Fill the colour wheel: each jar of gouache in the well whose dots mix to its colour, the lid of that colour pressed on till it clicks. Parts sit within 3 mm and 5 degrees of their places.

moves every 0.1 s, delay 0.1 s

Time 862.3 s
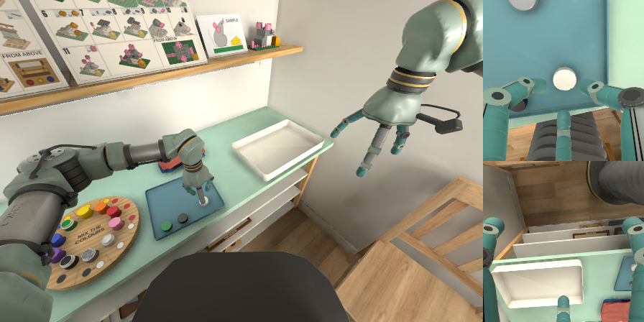C544 R574568329500600500400500499142t500418647i571541647m429541647e624533286 L460636344499600499565501576044t500530646i526485646m474485646e399569311

hold
hold
L500511499
L500522499
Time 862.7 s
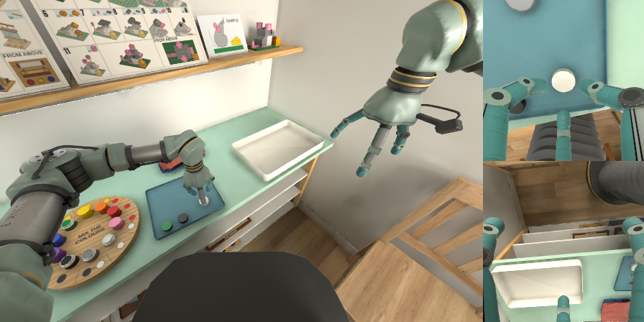C544 R574567329500600500400500499142t500418647i571541647m429541647e624534286 L461636345500600500565500576044t500530646i526485646m474485646e399569311

L499528498
L499523499
L499515499
L500509499
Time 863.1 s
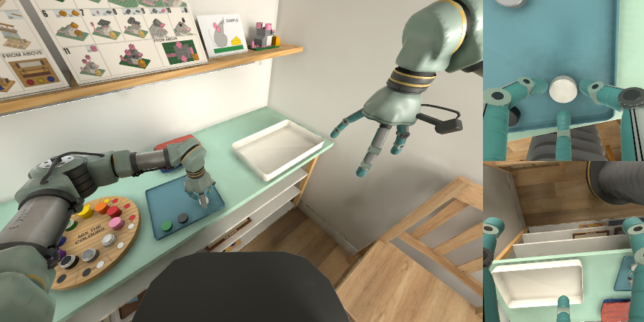C544 R574567329500600500400500499142t500418647i571541647m429541647e624534286 L460644345500600500565501576044t500530646i526485646m474485646e400574310

hold
L499501499
Lt500501500
L499500499t500492500i493504500m506503500
Lt500489500i490506500m510505500
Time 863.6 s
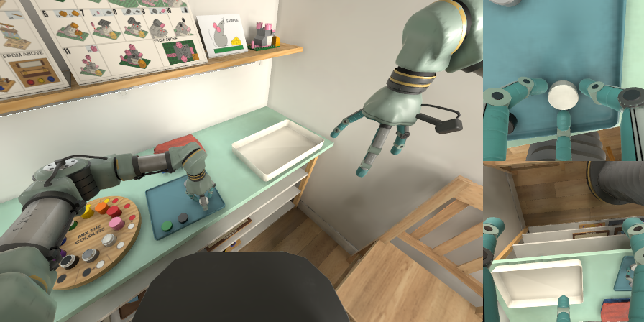C544 R574567329500600500400500499142t500418647i571541647m429541647e624534286 L461646345500600500565500576044t500530646i526485646m474485646e400575310

hold
Lt500495498i491505497m507504497
L501501498500501499500t500491495i484510492m513508493
Lt500486492i478513488m519511489
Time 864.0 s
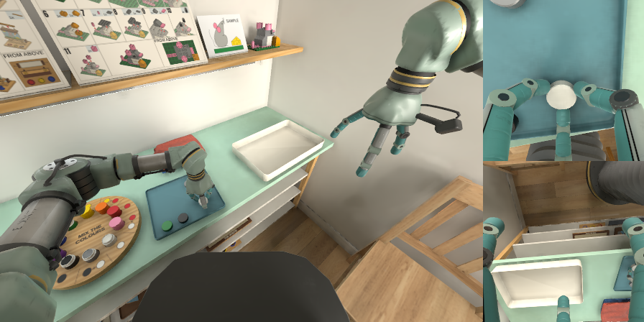C544 R574567329500600500400500499142t500418647i571541647m429541647e624534286 L460646345499600500565500576033t500522647i523486648m479488647e401575310

L499494498i479512489m518510490
L497482497i480512490
L488469492
L476460485t500487494
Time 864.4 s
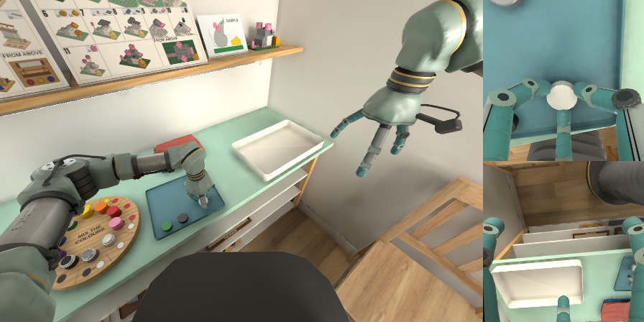C544 R574567329500600500400500499142t500418647i571541647m429541647e624534286 L460645344500600500566500575030t500522645i522487646m480489646e400574310

L462462477
L452470471
L446481468
L444490466
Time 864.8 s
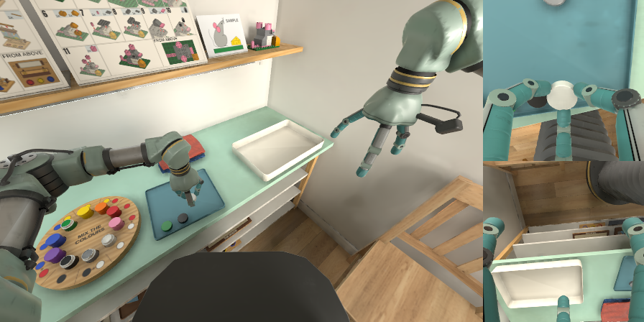C544 R574567329500600500400500499142t500418647i571541647m429541647e624534286 L450632338500600501566499575030t500522645i522487646m480489645e388566304

L444495466
L444498466
L443499466
L443499466
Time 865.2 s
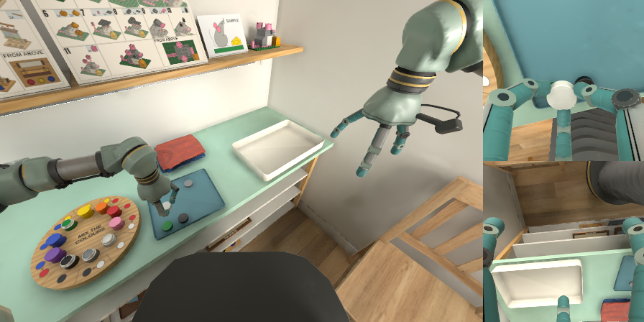C544 R574567329500600500400500499142t500418647i571541647m429541647e624534286 L430630327500600500566499575030t500522645i522487646m480489645e372563288

L443499466
L444499466
L445499467
L447499467
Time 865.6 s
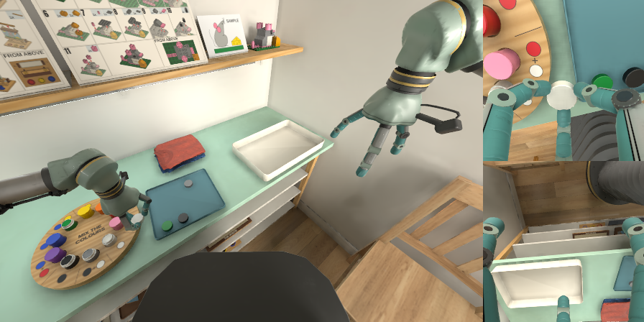C544 R574567329500600500400500499142t500418647i571541647m429541647e624534286 L411630316501600500566499575030t500522645i522487646m480489645e360560267

L454499472
L465499478
L478499486500500501500
L489499492
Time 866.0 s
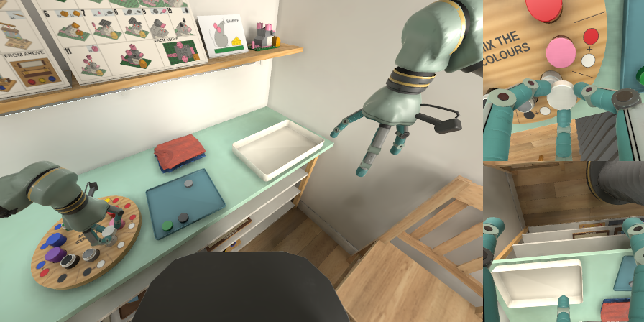C544 R574567329500600500400500499142t500418647i571541647m429541647e624534287 L394630306501600500566499575030t500522645i522487646m480489645e354558249

L496499497i481513489m517509491
hold
L500498499
hold
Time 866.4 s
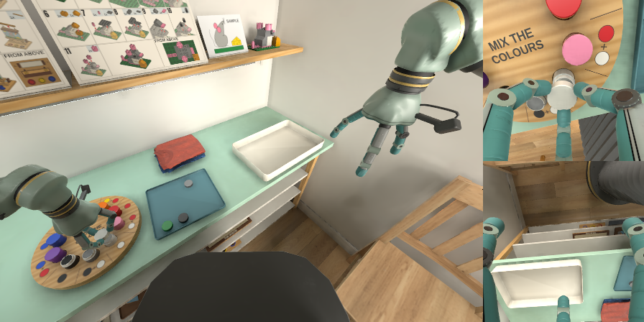C544 R574567329500600500400500499142t500418647i571541647m429541647e624534287 L391630304500600500566500575030t500522645i522488646m480489645e354557246

hold
hold
L501505499
L502512500
L502515500i480511490
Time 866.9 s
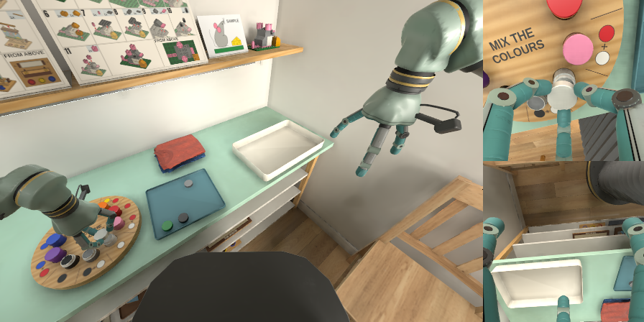C544 R574567329500600500400500499142t500418647i571541647m429541647e624534287 L391630304500600500566500575030t500522645i522489646m480489645e354557246

L502513500
L501509499
L501507499
L500504499
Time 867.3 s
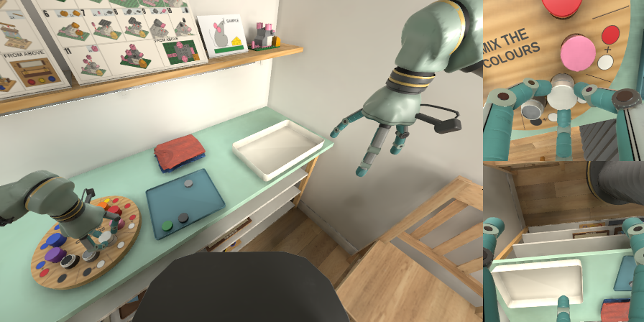C544 R574567329500600500400500499142t500418647i571541647m429541647e624534287 L391636304500600500566500575030t500522645i522488646m480489645e354558247

hold
hold
L500505499t500482491i475514485m523512487
L500511498t500469481i461522469m537520471
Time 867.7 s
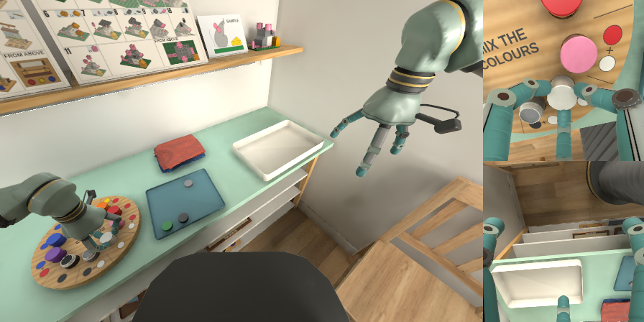C544 R574567329500600500400500499142t500418647i571541647m429541647e624534287 L391637305500600500566500575030t500522645i522488646m480489645e354559248

L499515498t500461472i454526454m545524456
L499516497t500462472
L499515497m544525456
Li455526456m544525457
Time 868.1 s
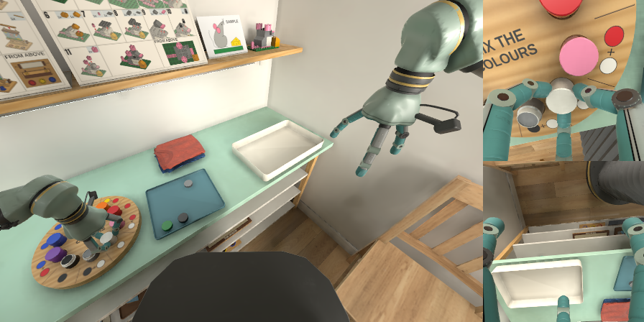C544 R574568330500600500400500499142t500418647i571541647m429541647e624534287 L391639305500600501566499576028t500520644i520488644m480489644e353559248

hold
hold
L499506497
L499500498t500471482i462523471m537521472
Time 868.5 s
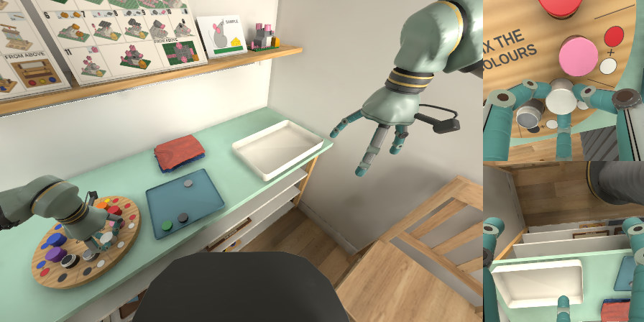C544 R574568330500600500400500499142t500418647i571541647m429541647e623534288 L391639306499600501566499575028t500520644i520487644m480489644e353559249

L499499498t500489495i485509493m515508493
Lt500501500i500500501m500500501
L500500498t500502500i501499500m499499500
Lt500502500i502499500m499499500
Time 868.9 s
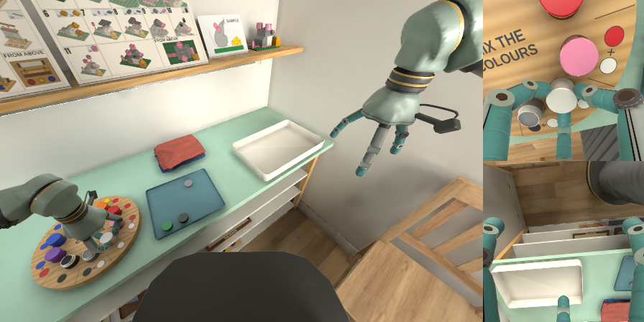C544 R574567329500600500400500499142t500418647i571541647m429541647e624534287 L391638305500600500566500575032t500522644i522487645m478489645e354559248

Lt500503499i502498499m498498499
Lt500511501i509495500m491494500
Lt500514502i509495501m490494501
Lt500510503i507497502m492495502
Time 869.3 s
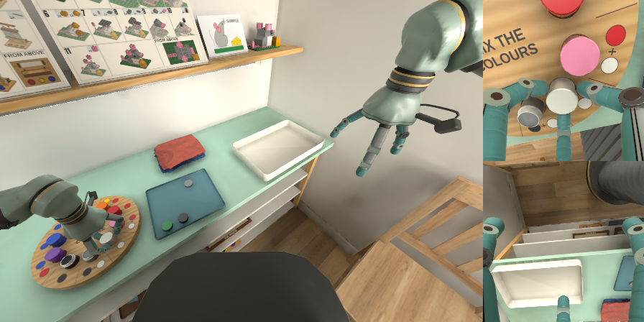C544 R574567329500600500400500499142t500418647i571541647m429541647e624534287 L391639304500600500566500575044t500529644i527484645m474485645e354559248

hold
L501496499m499499501
L500484499
L502473501
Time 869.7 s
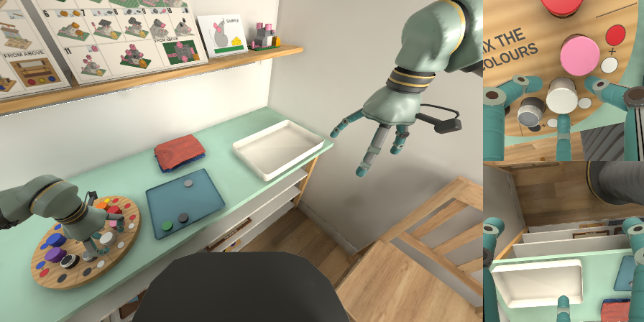C544 R574567329500600500400500499142t500418647i571541647m429541647e624534287 L391638304500600500566500575057t500537647i532481647m468482647e354559248

L508475510500502500500
L518485521500506500500
L529495535500509500500
L536498546500512500500t500495500i496502500m504502500
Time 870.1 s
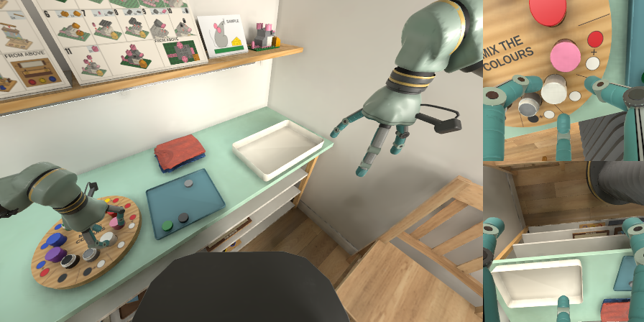C544 R574567329500600500400500499142t500418647i571541647m429541647e624534287 L395631309500600500568500573057t500537647i532481647m468482647e355558251

L541499552500513500500t500494500i495503500e522506565
L542499553500514500500m505502500
L542499552500514500500t500495499i495503499m505503499
L542498552500514500500t500487496i484509494m516509494
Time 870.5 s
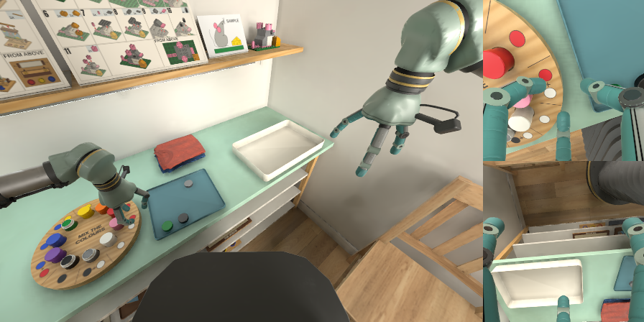C544 R574568329500600500400500499142t500418647i571541647m429541647e624534286 L408631326500600500579500561047t500531647i527484647m472484647e362561271

L542499552500514500500t500500499i500501500m501501500
L542498552501513500500t500503501
L542499553501513500500t500507502i508496503m493496503
L541499552501513500500
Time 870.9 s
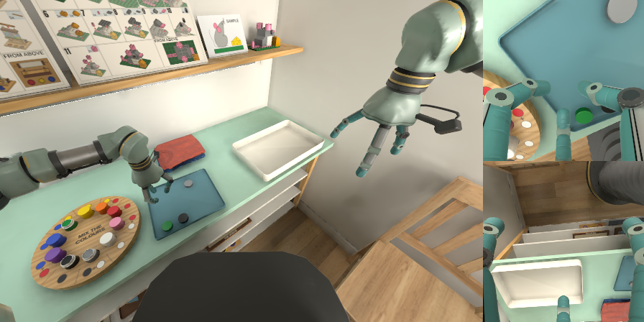C544 R574568329500600500400500499142t500418647i571541647m429541647e624534286 L423631345500600499588500548040t500529646i524486646m476486646e374562291

L540502551501514500500
L537504547501513500500
L528509536501510500500
L518512523501506500500
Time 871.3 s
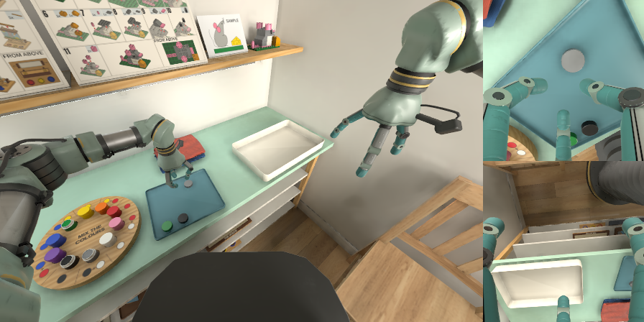C544 R574568329500600500400500499142t500418647i571541647m429541647e624534286 L436633362500600499594500533044t500530647i526485647m474485647e391562306

L508511510
hold
hold
hold
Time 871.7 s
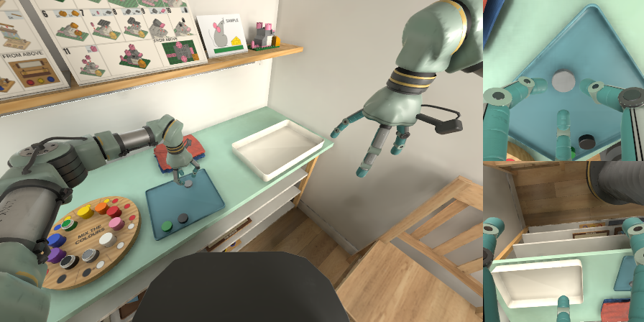C544 R574568329500600500400500499142t500418647i571541647m429541647e624534286 L440636367500600500596500529044t500530647i526485647m474485647e398564311

hold
L500511499
L500522499
L500528499
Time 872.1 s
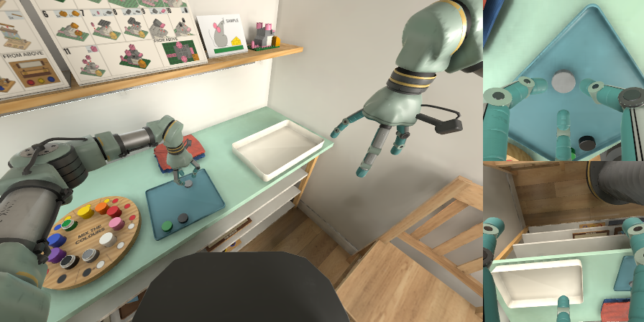C544 R574568329500600500400500499142t500418647i571541647m429541647e624534286 L440638367500600500596500530044t500530647i526485647m474485647e398565311

L500523499
L499515499
L499509498
L499503499
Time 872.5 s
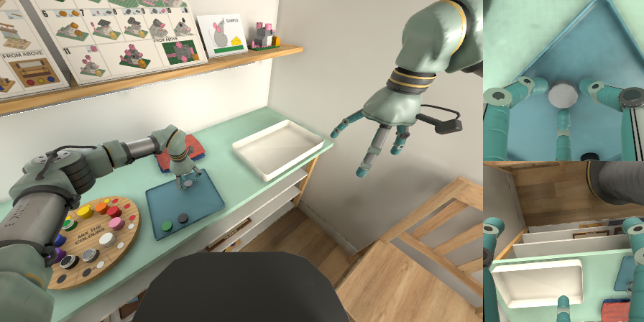C544 R574568329500600500400500499142t500418647i571541647m429541647e624534286 L440646367500600500596500529044t500530647i526485647m474485647e400570311

hold
hold
Lt500492500i492504500m507504500
Lt500498499i497501499m502501499
Lt500493498i490506497m510506497
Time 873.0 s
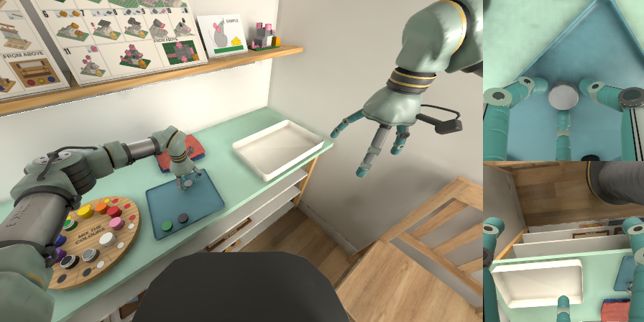C544 R574568329500600500400500499142t500418647i571541647m429541647e624534286 L440646367500600500596500530043t500529647i526485647m474485647e400571311

Lt500488495i483510492m517510492
Lt500483494i479512490m521512490
Lm518510491
L499493497
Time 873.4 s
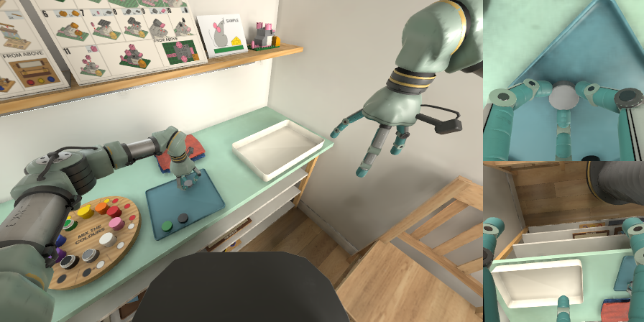C544 R574568329500600500400500499142t500418647i571541647m429541647e624534286 L440647367500600500596500529031t500524645i521488645m480489645e400571311

L497481496500501500500
L491468488
L483460477500503500500
L473462464500504500500
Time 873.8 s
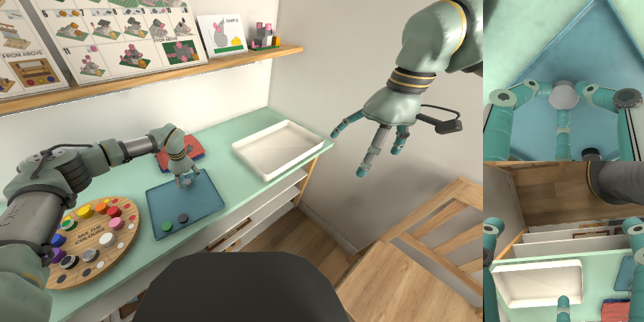C544 R574568329500600500400500499142t500418647i571541647m429541647e624534286 L439642366500600500596500529030t500524646i520488645m480489645e398568310

L466471455500505500500
L461482450499505500500
L460491447499505500500
L460496446499506500500
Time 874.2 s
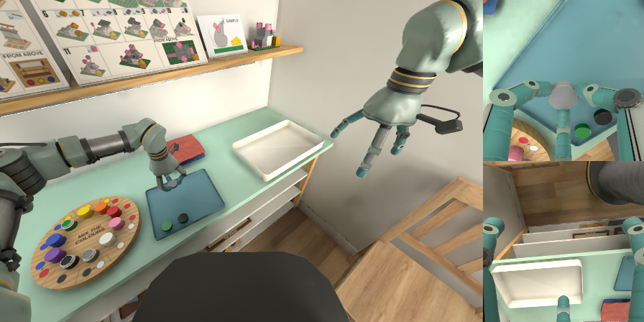C544 R574568329500600500400500499142t500418647i571541647m429541647e624534286 L429631352500600501597500524030t500524646i520488645m480489645e382561300

L460498446500506500500
L460498447499506500500
L460498447499505500500
L460499447499505500500
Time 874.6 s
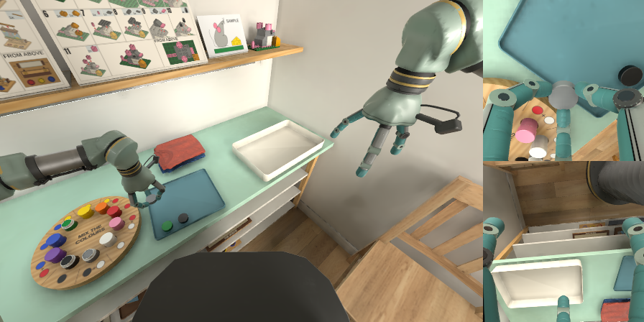C544 R574568329500600500400500499142t500418647i571541647m429541647e624534286 L415630334500600501599500517030t500524646i520488645m480489645e368559282

L460499447500505500500
L460499447500506500500
L460499447500506500500
L461499447499506500500
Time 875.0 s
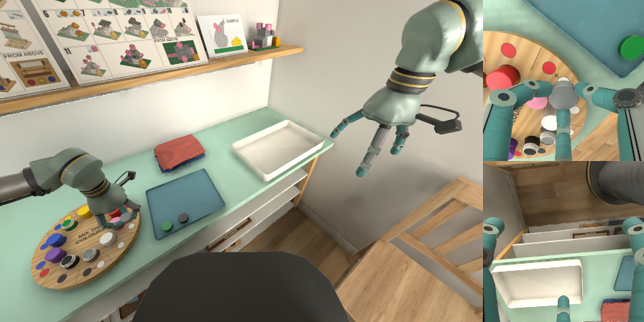C544 R574568329500600500400500499142t500418647i571541647m429541647e624534286 L401630316500600501599500511030t500524646i520488645m480489645e358557262

L462499449499505500500
L468499456499505500500
L476499467
L485499479500503500500
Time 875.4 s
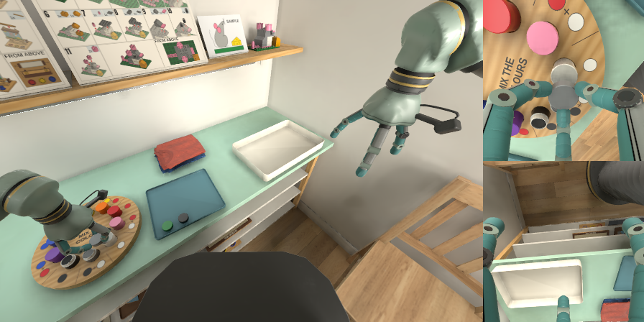C544 R574568329500600500400500499142t500418647i571541647m429541647e624534287 L387630299500600500600500504030t500524646i520488645m480489645e353556239

L492499488
hold
hold
L500498499
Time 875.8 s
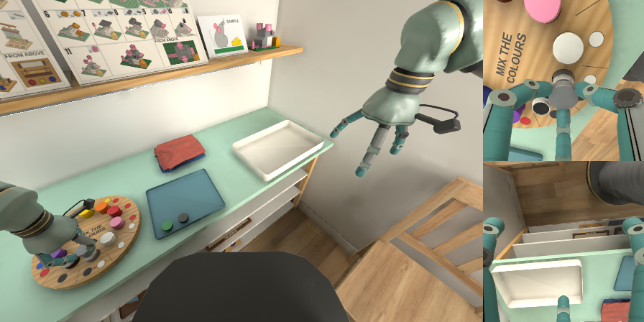C544 R574568330500600500400500499142t500418647i571541647m429541647e624534287 L383631293500600500600500501030t500524646i520488645m480489645e353555232

hold
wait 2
L500505499
L500511498
L500515498
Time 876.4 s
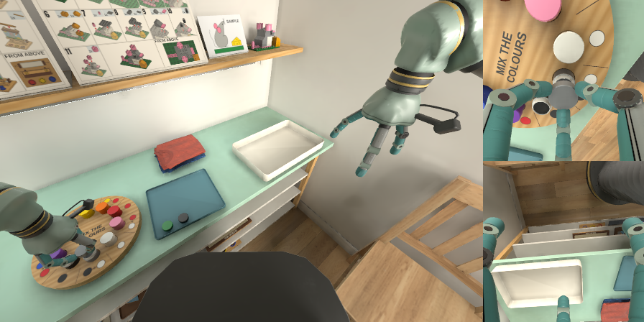C544 R574568329500600500400500499142t500418647i571541647m429541647e624534287 L383631293500600500600500501030t500524646i520488645m480489645e353555232

L500513498
L500509499
L501506499
L501503499
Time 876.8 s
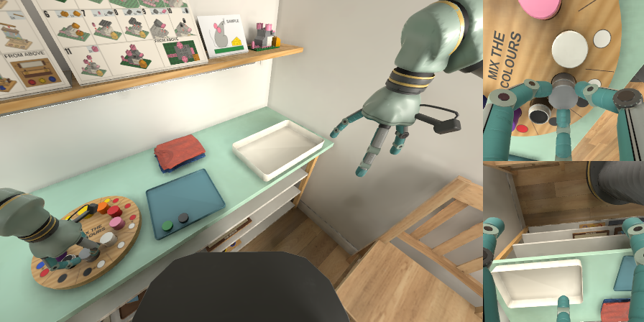C544 R574568329500600500400500499142t500418647i571541647m429541647e624534287 L383636293500600500600500501030t500524646i520488645m480489645e353556233

L501501499
hold
hold
L500505499t500474486i469519480m529518481
L500511498t500462474i457526460m542525462
